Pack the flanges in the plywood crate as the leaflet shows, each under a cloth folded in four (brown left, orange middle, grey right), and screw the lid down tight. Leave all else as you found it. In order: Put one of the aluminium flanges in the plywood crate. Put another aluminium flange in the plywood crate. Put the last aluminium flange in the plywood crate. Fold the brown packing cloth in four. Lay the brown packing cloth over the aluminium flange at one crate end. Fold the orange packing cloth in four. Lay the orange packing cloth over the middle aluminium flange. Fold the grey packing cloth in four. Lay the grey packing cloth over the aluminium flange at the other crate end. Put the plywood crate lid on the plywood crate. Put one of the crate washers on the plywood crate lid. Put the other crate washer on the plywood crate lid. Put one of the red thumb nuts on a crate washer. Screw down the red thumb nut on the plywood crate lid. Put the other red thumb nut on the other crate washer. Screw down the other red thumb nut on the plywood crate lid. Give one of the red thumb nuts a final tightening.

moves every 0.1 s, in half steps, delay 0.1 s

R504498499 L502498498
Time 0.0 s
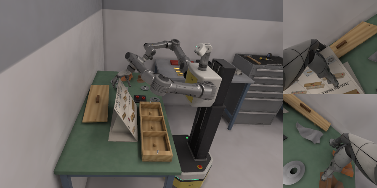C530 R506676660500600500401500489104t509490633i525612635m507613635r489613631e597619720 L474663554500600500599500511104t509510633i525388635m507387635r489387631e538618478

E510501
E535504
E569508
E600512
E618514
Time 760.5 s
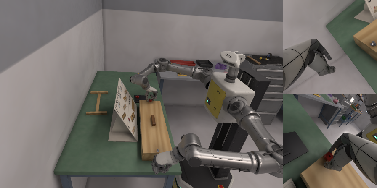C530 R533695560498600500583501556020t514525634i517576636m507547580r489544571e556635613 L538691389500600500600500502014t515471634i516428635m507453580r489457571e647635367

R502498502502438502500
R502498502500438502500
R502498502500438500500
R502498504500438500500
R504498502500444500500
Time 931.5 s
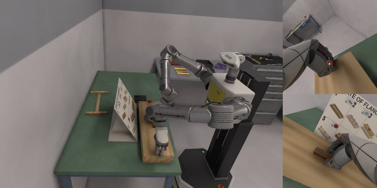C530 R535696492501599486400500494016t516533633i524565635m506565635r489566630e560598573 L538695423500600500486500599021t515469633i524435635m507431635r489454561e594609399

Rt493536484 Lt494466486i499514495
Rt493536484 Lt494466486
Rt493536484 Lt496482494i499507497m500510496
Rt493536484 Lt500501500i499499500m500501500
Rt493536484 Li499498500m500499500
Rt493536484 Lt500501500i499498500
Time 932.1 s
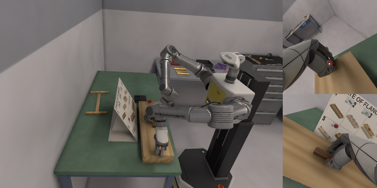C530 R535696492501599486400500494016t516533633i524565635m506565635r489566630e560598573 L538695423500600500487500599023t515471633i525435634m506429635r489454561e594609399

Rt493536484
Rt493536484 Lt500501500i499498500m500500499
Rt493536484 Lt499504500i499494501m500496500
Rt493536484 Lt499508501i500487501m500491500r500502505
Rt493536484 Lt498511500i501486500m501489500r500503507
Rt493536484 Lt499506500i501491500m500494500r500502508
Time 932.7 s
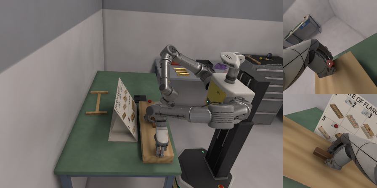C530 R535696492500599486400500494016t516533633i524565635m506565635r489566630e560598573 L538695423500600500488500599038t514477634i524424635m506422635r489455563e594609399

Rt493536484 Lt500501500i501497500r500500506
Rt493536484 Lm500501500
Rt493536484 Lr500500502
Rt493536484
Rt493536484
Rt493536484
Rt493536484
Rt495519494i499489496m500495498r500498499
Rt500501500i500499500m500499500r500499500
Rt500499500i500501500m500501500r500501500
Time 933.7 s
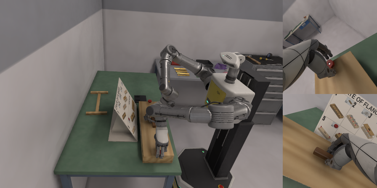C530 R535696492500599486400500494017t516532634i525565635m507565635r489566630e560598573 L538695423500600500488500599046t514480634i526418635m507418635r489457571e594609399

hold
Rt500501500i500501500m500502501r500502500
Rt500500499i500501500m500503501r500502500
Rt499497500i500506500m500507502r500505500
Rt499492500i500510500m500513502r500509501
Rt498489500i500511500m500517502r500510501
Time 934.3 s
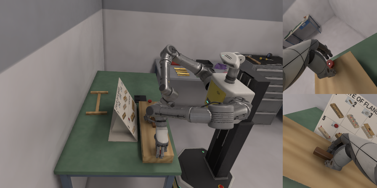C530 R535696492500599486400500494024t515529633i525572635m506568633r489572630e560598572 L538695423500600500488500599046t514480634i526418635m507418635r489457571e594609399

Rt498489500m500519502
Rt499491500m500516502r500505500
Rm500513502
Rt500500501m500507502
Rt500505501i500499500m500503502
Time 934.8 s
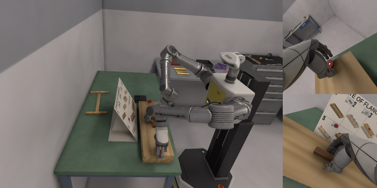C530 R535696492500599487400499494046t513518633i525579635m506582634r489580631e560598572 L538695423500600500488500599046t514480634i526418635m507418635r489457571e594609399

Rt501517498i499493499m500498501r500499500
Rt503529494i499486497m500494500
Rt503532491i499484496m500491499
Rt501518495i500491498m500493500r500494500
Rt500510498i500499501r500493500
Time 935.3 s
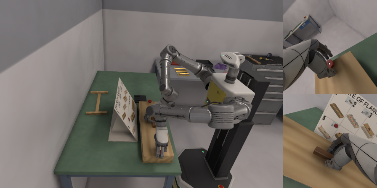C530 R535696492500599487400499494021t516534632i524567633m507574633r489579631e560598572 L538695423500600500488500599046t514480634i526418635m507418635r489457571e594609399

R498500502t499502500i500502501m500503502 L502494500
R498494502t499499500i500503501m500504502r500497501 L504488500
R500482502t499498500i500504501m500506502r500499500 L506478502
R500468504t499500500i500501501m500499501r500499500 L504468502
R501462512t499494501i501506501m500499500r500504500 L504466504500502500500
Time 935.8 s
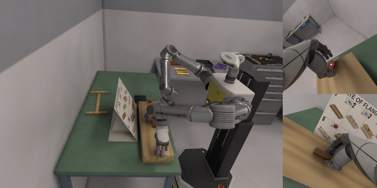C530 R535693492501599487400500494028t515530633i524571635m507578635r489572631e561596574 L539691423500600500488500599046t514480634i526419635m507418635r489457571e596607398

R501466520t498491501i501508501m500501500r500507500 L503470508500506500500
R501478520t499492501 L501480510500506500500
R499490512t499497500i500503500m500502500 L500490506498504500500
hold
hold
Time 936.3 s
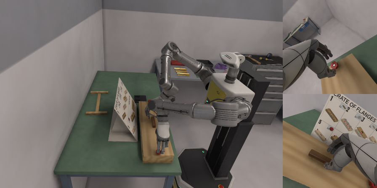C530 R535688495501599486400500494040t514523634i525578636m507579635r489579631e562593578 L539687424500600499491501600046t514480634i526419635m507418635r489457571e597605399

hold
Ri500501500
Rt499495501i500507501m500503500r500498499
Rt497484502i500518502m500513501r499482490
Rt496475500i501528500m500524501r499468471
R502498502t496474498i500526498m500528500r500469452
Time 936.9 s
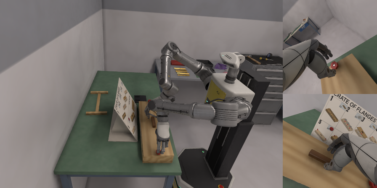C530 R535688495501599487400500494060t512513636i525591637m507587636r488567625e562593578 L539687424500600499491501600046t514480634i526419635m507418635r489457571e597605399

Rt497482498m500521499r501484453
Rr501497472
Ri500501500
Rr500500497
R502498504t501505501i500498501m500498500 L502496504
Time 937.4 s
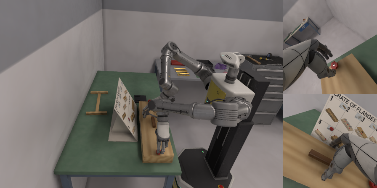C530 R535688495501599487400500494104t509491633i525611635m507612636r489544573e562593578 L539687424500600499491501600046t514480634i526419635m507418635r489457571e597605399

R501496512t501508501i500495500m500494500 L501494508500504500500t500496500i500502500m500502500
R501494522502500500500t502511501i500492500m500491500 L501492514500510500500t500499500i500501500m500501500
R500490534t502511500i500491500m500490500 L503490520500516500500t500496500i500502500m500502500
R499488542504502500500t502510500i501491500m500490500 L503486524500518500500t500501500i500499500m500499500
R499486548504502500500t502510500i500490500m500489500 L502484528500520500500
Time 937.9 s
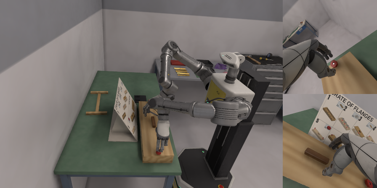C530 R534687502501599488400500495078t511506634i525600636m507600636r489543572e563592584 L539685428500600500502500600041t514477634i526420635m507420635r489457571e597603399

R499486548504502500500t502510500i500489500m500489500 L500484528500522500500i500499500m500499500
R499486550504502500500t502511500i500489500m500489500 L500486530500522500500
R499488550506502500500t502509500i500490500m500489500 L502486530500524500500
R497490548t499500500i500500499m500499500 L502488532502526500500
R499492544504502500500t500511498i500494499m500494498r500500498 L500490534502526500500
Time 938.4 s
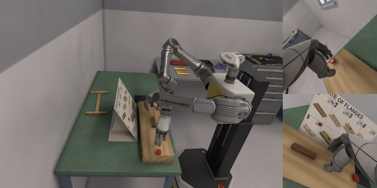C530 R533684514500600492400500496050t513519634i525585635m507585636r489543572e566589595 L539682435500600500523500597044t514479634i526419635m507419635r489457571e598601400

R499494544504502500500t500499500i500497500m500497500r501500500e510492529 L500494538500530500500
R499496542504502500500t500502500m500495500 L500494540500532500500
R499496542t500505500i500497500m500498500r500500501 L501496542500534502500
R499496542502502500500t500499500i501500500m501500500 L501496542500534502500
R499498542504504500500t500499500i500499500m500501500 L499496542500534500500
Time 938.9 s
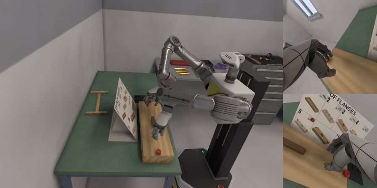C530 R533683526500600494400500498040t514524634i526581635m507581635r489543571e569588603 L538681446500600499551501586044t514479634i526419635m507419635r489457571e597599402

R500498540m500500501 L500496540502534500500
R500496538502502500500 L500498540502534500500
R500496540502502498500m500499500 L502496540500534500500e498494508
R500498540504502500500 L502496540500534500500
R500498540504504500500 L500496540502534500500
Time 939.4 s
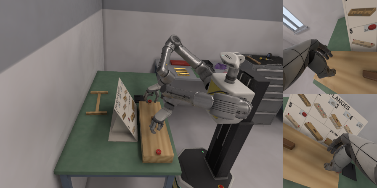C530 R532682537500600497400500500043t514521634i525581635m507580635r489543571e573588612 L538681457500600499576500565044t514479634i526419635m507419635r489457571e597598403

R500496540e512498525 L500496540502534500500
R500496540502502500500 L500498540500532502500
R500498538502502500500 L501498542500532502500
R500500536504504500500 L501500542502532500500
R500502532 L499506544502530500500
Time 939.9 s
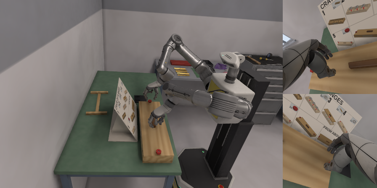C530 R532682547500600499400500503043t514521634i525581635m507580635r489543571e576588620 L537681468500600499592500539044t514479634i526419635m507419635r489457571e595598404

R502502526500502500500 L497510544502526500500
R501504524500502500500 L497512546502522500500
R501506520500502500500 L499514546500522500500
R501506520500504500500 L499516546500522500500
R501506518 L499518544502520500500
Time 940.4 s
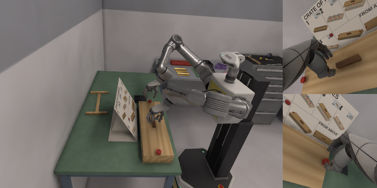C530 R531684553500600499400500505043t514521634i525581635m507580635r489543571e579589625 L536685480500600499598500517044t514479634i526419635m507419635r489457571e589601409

R501506516 L500520538502518500500e479510521
R501508512500502500500 L500526530502516502500
R501512508 L501532518500510502500
R502512504 L503536508
R502510500 L502528502
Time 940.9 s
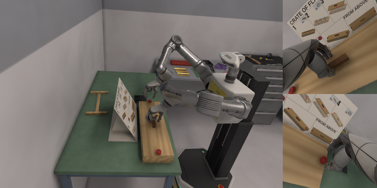C530 R531687556500600499400500507043t514521634i525581635m507580635r489543571e579591627 L536693487500600499600500506044t514479634i526419635m507419635r489457571e584604413

R502506498 L502518500
L502508498
hold
hold
hold
R502498500 L502498500
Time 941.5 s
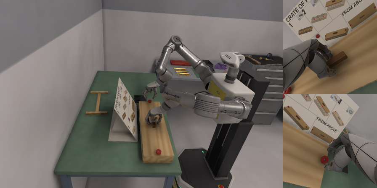C530 R531688556500600499400500507043t514521634i525581635m507580635r489543571e578591626 L536695487500600500600500506044t514479634i526419635m507419635r489457571e583606413

hold
R502498498
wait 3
Lt501496500i500504500m500504500
Li500505500m500505500
Lt501496500m500505500
Lt501497500i500505500m500505500
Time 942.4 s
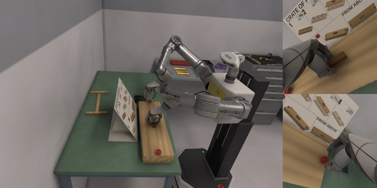C530 R531688556500600499400500507043t514521634i525581635m507580635r489543571e578591626 L536695487500600500600500506036t514475634i526424635m507424635r489457571e583606413

Lt500497500i500505500m500505500
Lt500497500m500505500
Lt500497500i500505500m500505500
Lt500497500i500505500m500505500
Lt501497500i500505500m500505500
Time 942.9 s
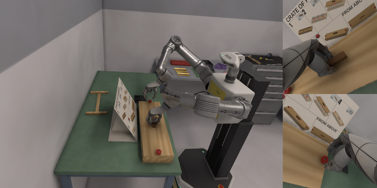C530 R531688556500600499400500507043t514521634i525581635m507580635r489543571e578591626 L536695487500600500600500506024t515471634i526431635m507431635r489457571e583606413

Lt501497500i500505500m500505500
Lt501496500i499500500m500499500
Li500499500m500499500
Lt500492498i499506498m500506497
Lt502479493i498515495m499514494r500500497
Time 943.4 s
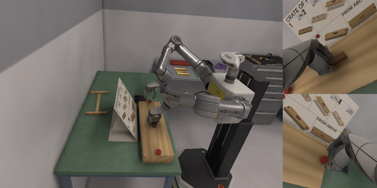C530 R531688556500600499400500507043t514521634i525581635m507580635r489543571e578591626 L536695487500600500600500506020t516468634i526432636m507432636r489457571e583606413

Lt503467486i497521493m499520491
Lt504465484i497521492m499520490r500500497
Lt504465484r500500497
Lt504465484m498519491r500500497
Lt504465484r500500497
